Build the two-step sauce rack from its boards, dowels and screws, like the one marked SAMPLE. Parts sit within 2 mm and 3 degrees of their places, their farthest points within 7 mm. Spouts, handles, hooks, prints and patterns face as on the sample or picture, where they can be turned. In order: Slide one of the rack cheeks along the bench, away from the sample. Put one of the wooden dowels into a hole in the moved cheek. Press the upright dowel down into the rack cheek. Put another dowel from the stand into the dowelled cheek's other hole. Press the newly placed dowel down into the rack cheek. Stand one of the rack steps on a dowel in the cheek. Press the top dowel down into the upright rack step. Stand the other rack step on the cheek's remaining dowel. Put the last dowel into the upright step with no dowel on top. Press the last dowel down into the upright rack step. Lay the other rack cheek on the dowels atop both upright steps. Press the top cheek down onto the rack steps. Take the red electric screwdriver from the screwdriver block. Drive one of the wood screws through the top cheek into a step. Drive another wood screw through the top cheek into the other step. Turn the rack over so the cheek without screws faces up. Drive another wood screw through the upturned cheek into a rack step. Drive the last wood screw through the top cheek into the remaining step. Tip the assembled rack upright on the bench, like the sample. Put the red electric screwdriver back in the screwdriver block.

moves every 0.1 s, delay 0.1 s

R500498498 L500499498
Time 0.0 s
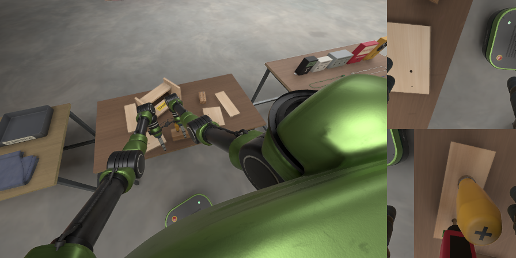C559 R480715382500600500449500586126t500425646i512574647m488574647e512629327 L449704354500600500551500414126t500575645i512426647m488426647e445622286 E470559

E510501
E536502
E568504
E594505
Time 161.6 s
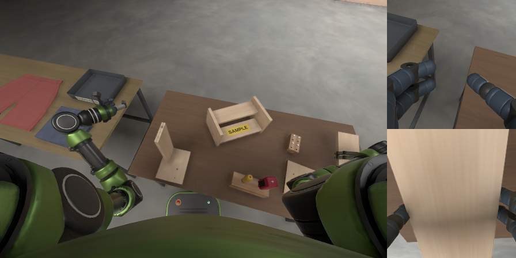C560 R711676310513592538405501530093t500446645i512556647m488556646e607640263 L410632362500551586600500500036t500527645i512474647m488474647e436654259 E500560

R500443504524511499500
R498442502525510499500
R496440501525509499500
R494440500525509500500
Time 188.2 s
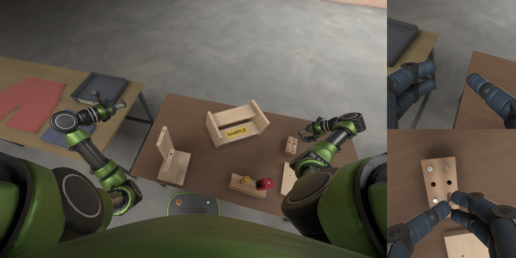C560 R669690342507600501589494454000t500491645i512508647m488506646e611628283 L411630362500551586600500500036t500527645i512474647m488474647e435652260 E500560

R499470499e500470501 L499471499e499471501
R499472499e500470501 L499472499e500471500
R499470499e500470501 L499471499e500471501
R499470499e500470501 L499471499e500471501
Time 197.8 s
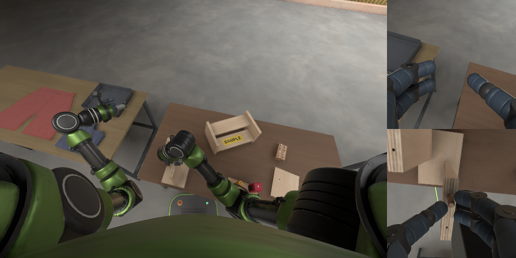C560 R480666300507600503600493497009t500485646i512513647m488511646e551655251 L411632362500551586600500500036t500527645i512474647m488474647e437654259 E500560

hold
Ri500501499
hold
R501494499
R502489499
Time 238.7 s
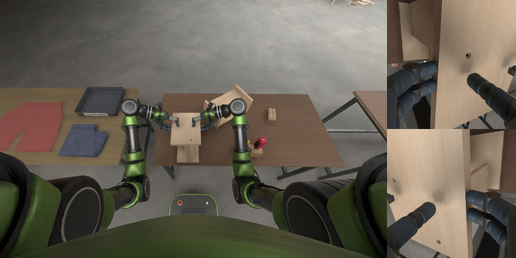C560 R510665348451587500587549501033t500473645i512523646m488523646e558653266 L476665348550587501587450501032t500527645i512478646m488478646e445653266 E500560

R503491499 L497491498m500508498
R503486498i500494499m500492498 L498487499i500506498
R500483497i500496499m500495498 L500483500i500503498m500504498
R497482497i500499499m500498499 L503482503i500500499m500501499
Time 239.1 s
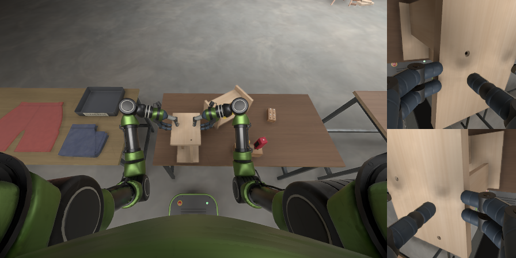C560 R511661348450587500587550501026t500473645i512517645m488516645e558653267 L475661348550586501586450501027t500527645i512483644m488483645e444653267 E500560

R490484496i500505501m500506501 L508484510i500494501m500495501
R484488494i500508501m500509502 L514488517i500492502m500492502
R477493491i500507501m500509502 L520494525i500493502m500492502
R472497488500499501500i500505501 L524497530500501500500
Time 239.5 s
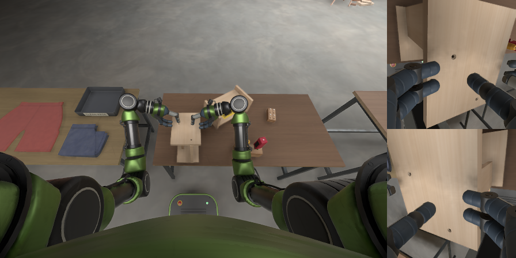C560 R506657346450587500587550501034t500473645i512524646m488524646e557653267 L479658354550586501586450501034t500527645i512476646m488476647e445651272 E500560

R469499487 L526499533
R469501487 L526500532500501499500i500499500
R473503488500500501500 L522502527i500499500
R479504490 L518504521
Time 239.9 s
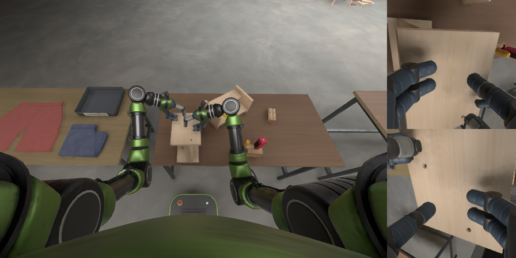C560 R497658342450586500586550501036t500473645i512526647m488526647e555653265 L487658363551586500586449500036t500527645i512474646m488475647e446648281 E500560

R487506493 L511505513
R493507496 L506507506
R498508498 L503508502
R499508499 L501508500
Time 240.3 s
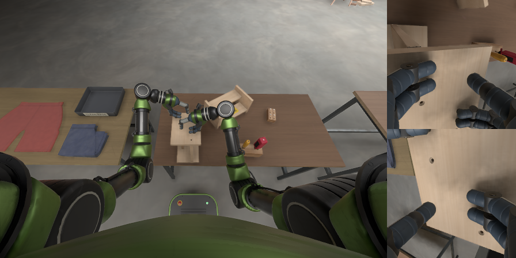C560 R494660341449586500586551501036t500473645i512526647m488526647e555653263 L489660366551586500586449500036t500527645i512474646m488475647e447647284 E500560

R500508499 L500507499
R500508499 L500508499
R500509499i500501500 L500509499m500499500
R500510499 L500510499m500498500
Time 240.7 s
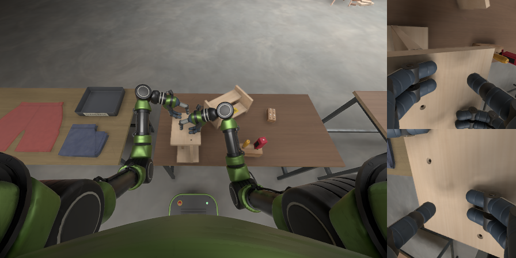C560 R494662342449586500586551501034t500473645i512524646m488524646e555654263 L489662367551586500586449500034t500527645i512476646m488476646e447647284 E500560

R500510499 L501510499i500498501
R499510499i500503501m500503501 L501510499i500497501m500496501
R499509499i500504501m500504501 Li500496502m500495502
Ri500505502m500505502 L502508499i500494502m500494502
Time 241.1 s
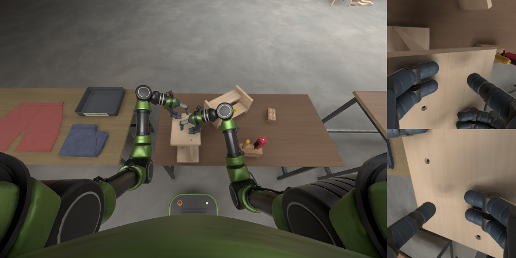C560 R494663343450586500586550501032t500473645i512522645m488522645e555654264 L488663368551586501586449500032t500527645i512478645m488478645e447647284 E500560

R499508499i500506502m500507502 Lm500493502
Ri500507502 Li500492503m500492503
Ri500508503m500509503 Li500491503m500491503
Ri500509503m500510503 Lm500490503
Ri500510503m500511503 Li500490503m500489503
Ri500511503m500512504 Li500489503
Ri500512503 L501508498i500488503m500488503
Rm500513504 Lm500487504
R498507499i500513503m500514504 L501508499i500487503m500486504
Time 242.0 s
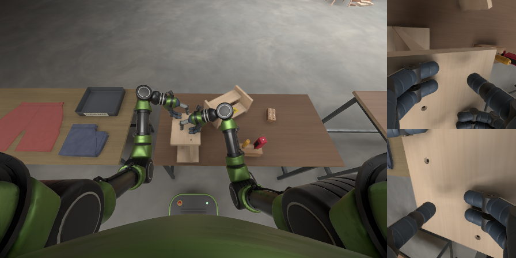C560 R494663343450586501586550502032t500473645i512523646m488522646e555654264 L488663368550586501586450500033t500527645i512477646m488477645e447647285 E500560

R499502499 L501505499
R499496499i500514503m500515503 L501502499i500486503m500485503
R499488499 L501495499i500486503m500485503
R500481499i500512502m500514502 L498487499500500500500i500486503m500485503
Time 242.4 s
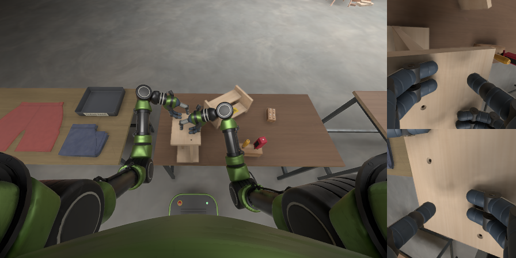C560 R494661342449586500586551501041t500473645i512532648m488532648e555653264 L489662367551586500586449500037t500527645i512473647m488473647e447647284 E500560

R500479499 L492479498503499501500
R500481498i500497499m500498499 L483474496506498502500
R500487497i500491498m500491498 L471473494511497505500i500504499m500503499
Ri500491498m500490498 L460475493515496507500t500499500i500509498m500508498
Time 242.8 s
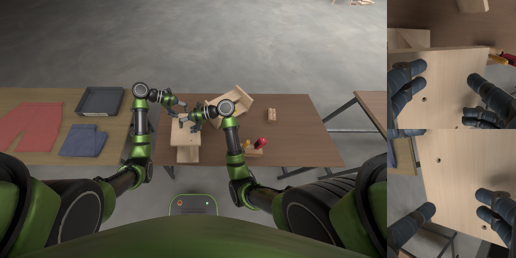C560 R494656341449586500586551501043t500473645i512532648m488533648e554653264 L485656366549587506587451499046t500527645i512464649m488463649e446647282 E500560

Ri500494499m500493499 L450478493518495509500i500510498m500509498
R500499499 L445480494520495510500i500507498m500508498
L443481494521494511500t500496499
L442482494522494511500t500490497i500508498m500508498
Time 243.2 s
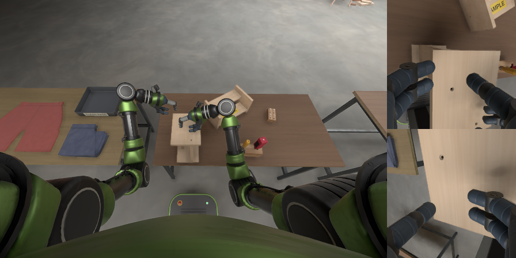C560 R494655342449586500586551501036t500473645i512526647m488527647e554653265 L466648365538588529592462494033t500524645i512474646m488474646e443649277 E500560

L442482493522494511500t500497500i500503500m500502500
L441482493522494511500t500504501i500499500
L441482493522494511500i500497501
L441482493522494511500
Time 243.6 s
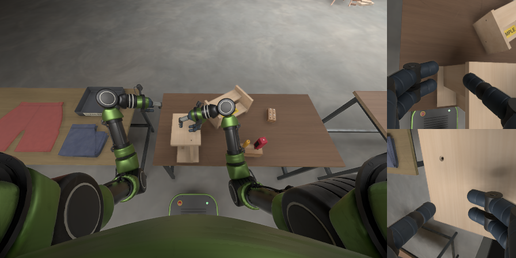C560 R494655342449586500586551501036t500473645i512526647m488527647e554653265 L447643364525582552596475493033t500525645i512475646m488476646e440651271 E500560

L442482493522494511500
L442482494522494511500
L442483494522494512500
L443483494522493511500
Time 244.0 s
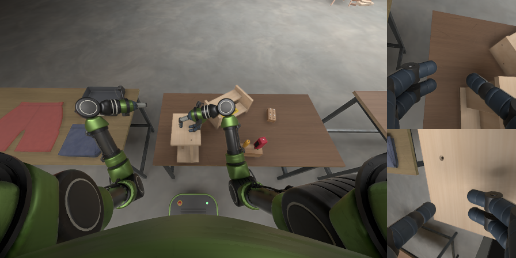C560 R494655342449586500586551501036t500473645i512526647m488527647e554653265 L428637363512569571599488494034t500526645i512475647m488476646e438653265 E500560

L447484494520494511500
L453486494518494509500
L464489495514496507500
L475492497510497505500
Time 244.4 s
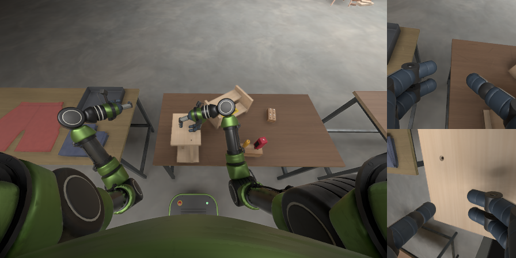C560 R494655342449586500586551501036t500473645i512526647m488527647e554653266 L414633362503555584600497499034t500526645i512475647m488476646e437653261 E500560

L486495498
hold
hold
hold
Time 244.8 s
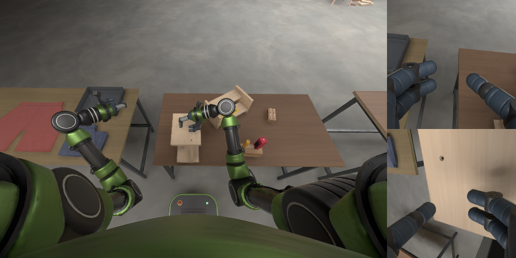C560 R494655342449586500586551501036t500473645i512526647m488527647e554653265 L411632362501552585600499500034t500526645i512475647m488476646e436653260 E500560

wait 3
R502499498 L502500498
hold
hold
L502499498
hold
hold
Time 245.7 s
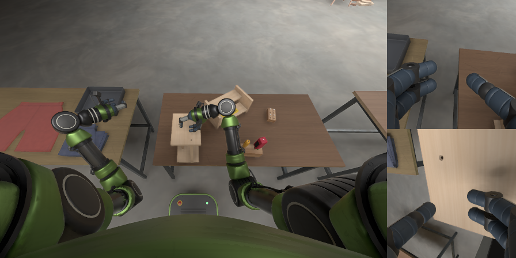C560 R495655342449586500586551501036t500473645i512526647m488527647e554653265 L411632362501552585600499500034t500526645i512475647m488476646e437654260 E500560

L501499499
B499499501
B495493505
B489483512
R503499497 B481471520
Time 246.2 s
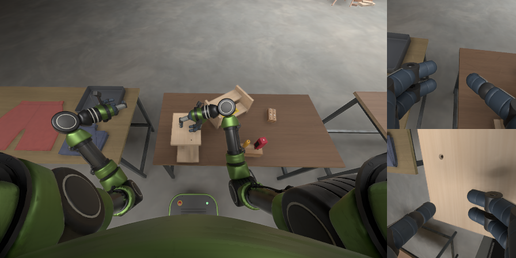C560 R496656341450586499586550501036t500473645i512526647m488527647e556653264 L412633361501553585600499500034t500526645i512475647m488476646e438653259 E500560

B475461527
B470453533
B467448536
B465447537
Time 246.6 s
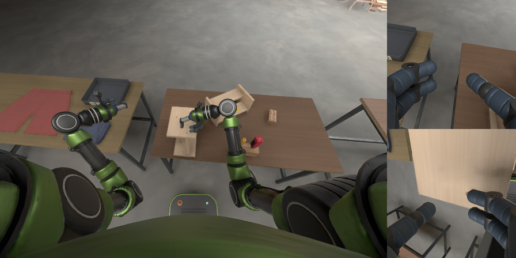C560 R495655341449586500586551501036t500473645i512526647m488527647e555653265 L412632361501552585600499500034t500526645i512475647m488476646e437654259 E500560

B467448536
B470452534
B474459530
B479468523
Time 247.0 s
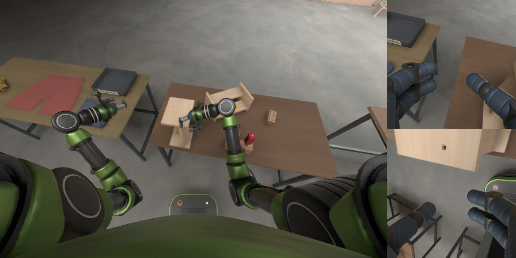C560 R494655342449586500586551501036t500473645i512526647m488527647e553653267 L411632363501552585600500500034t500526645i512475647m488476646e436654261 E500560

B486479515
B493490507
hold
hold
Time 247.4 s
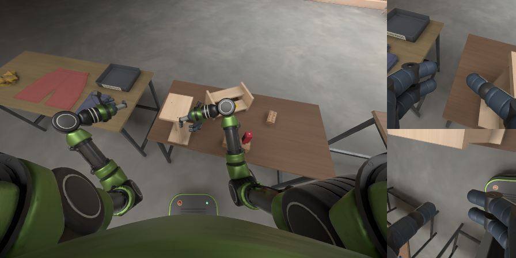C560 R494655342449586500586551501036t500473645i512526647m488527647e553653267 L411631363500552585600500500034t500526645i512475647m488476646e435654261 E500560

hold
hold
hold
hold
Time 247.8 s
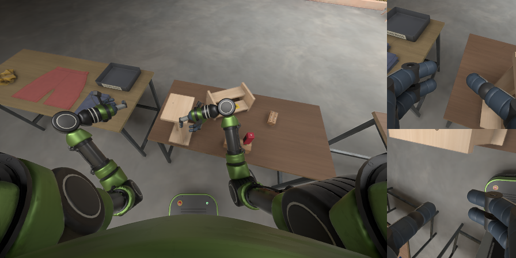C560 R495655341449586500586551501036t500473645i512526647m488527647e555653265 L412632362501552585600499500034t500526645i512475647m488476646e437654259 E500560

hold
hold
hold
hold
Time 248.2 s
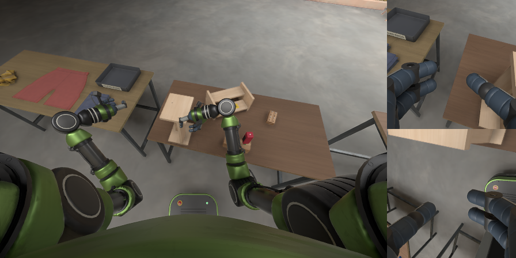C560 R494655342449586500586551501036t500473645i512526647m488527647e554653265 L411632362501552585600499500034t500526645i512475647m488476646e437654260 E500560

hold
hold
hold
hold
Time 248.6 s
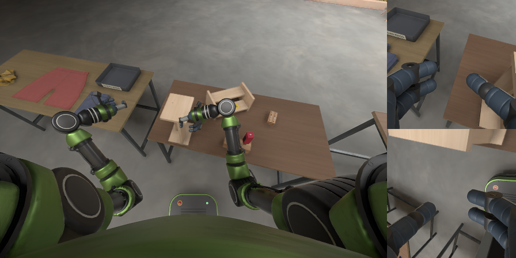C560 R494655342449586500586551501036t500473645i512526647m488527647e554653265 L411632362501552585600499500034t500526645i512475647m488476646e437654260 E500560

R501502499 L501502499
R501507499e500507501 L501507499e500507501
R500512499e500513501 L501512499e499513501
R501517499e500519502 L501517499e499519502
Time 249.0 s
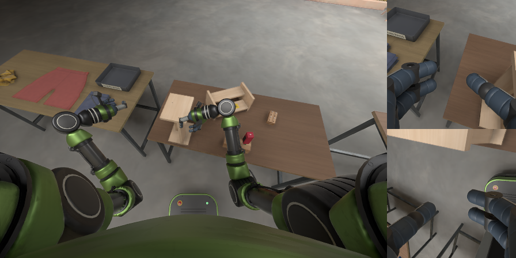C560 R495656342449586500586551501036t500473645i512526647m488527647e555653265 L411632362501552585600499500034t500526645i512475647m488476646e437654259 E500560

R501521499e500523502 L501521499e499523502
R501527499e500526501 L501526499e500526500
R501532499e500528499 L501531499e501528499
R501534499e500529498 L501533499e502529498
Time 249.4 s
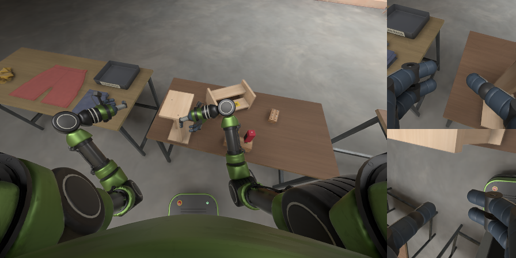C560 R495656342449586500586551501036t500473645i512526647m488527647e555652265 L411633362501552585600499500034t500526645i512475647m488476646e437653259 E500560

R501531499e500529499 L501531499e501529499
R501530499e500529500 L501530498e501529499
R500529499e500529501 L500529498e500529500
R500529499e500529501 L500529498e500529500
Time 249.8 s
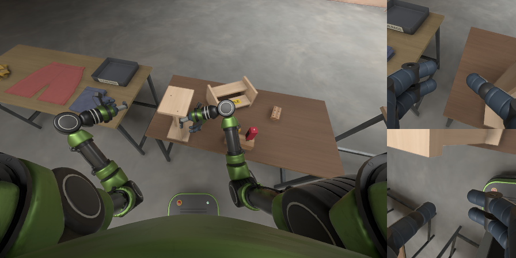C560 R495657342449586500586551501036t500473645i512526647m488527647e555652265 L411634362501552585600499500034t500526645i512475647m488476646e437653259 E500560

R500528499e500529501 L500527499e499529501
R501528499e500529501 L501528499e500529501
R501527499e500529501 L501527499e499529501
R501528499e500529501 L501528499e500529501
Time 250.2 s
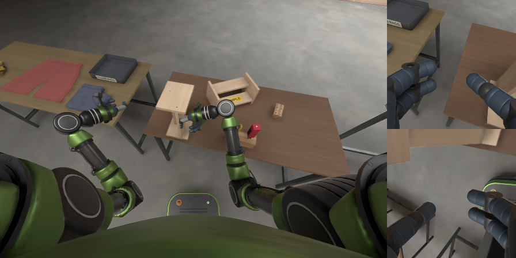C560 R494657342449586500586551501036t500473645i512526647m488527647e555652265 L411634362501552585600499500034t500526645i512475647m488476646e437653259 E500560

R501528499e500529501 L501527499e500529501
R501529499e500529500 L501529499e500529500
R501528499e500529501 L501528499e500529500
R501528499e500529501 L501528499e500529501
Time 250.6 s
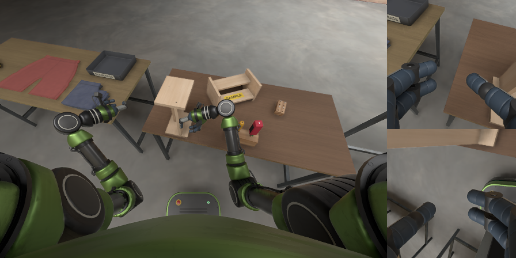C560 R495657342449586500586551501036t500473645i512526647m488527647e555652265 L411634362501552585600499500034t500526645i512475647m488476646e437653259 E500560

R501528499e500529501 L501528499e500529501
R500528499e500529501 L501527499e499529501
R500529499e500529500 L501528499e500529500
R500528499e500529501 L500527499e500529501
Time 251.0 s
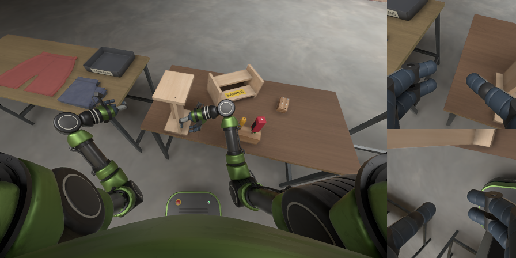C560 R494657342449586500586551501036t500473645i512526647m488527647e555652265 L411634362501552585600499500034t500526645i512475647m488476646e437653259 E500560

R501528499e500529501 L500528499e500529500
R501528499e500529501 L500528498e500529500
R501528499e500529501 L501528498e500529500
R501528499e500529501 L501528499e500529501
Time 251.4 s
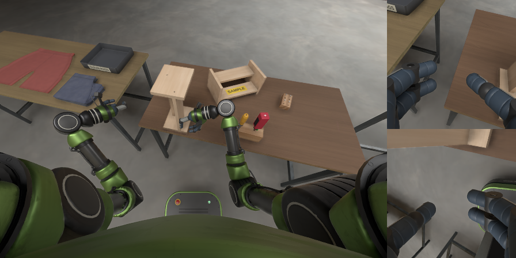C560 R494657342449586500586551501036t500473645i512526647m488527647e555653265 L411634362501552585600499500034t500526645i512475647m488476646e437654259 E500560

R501528499e500529500 L501528499e500529501
R501528499e500529500 L501528499e500529501
R501528499e500529501 L501528499e500529501
R500528499e500529501 L501528499e500529500
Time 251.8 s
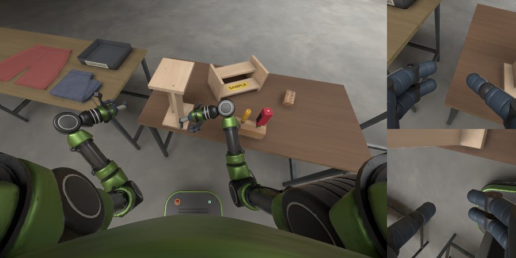C560 R495657342449586500586551501036t500473645i512526647m488527647e555652265 L411634362501552585600499500034t500526645i512475647m488476646e437653259 E500560

R500528499e500529501 L501528499e500529501
R500527499e500529501 L501527499e499529501
R501525499e500529502 L500524499e498529503
R501520499e499527503 L500520499e497526504
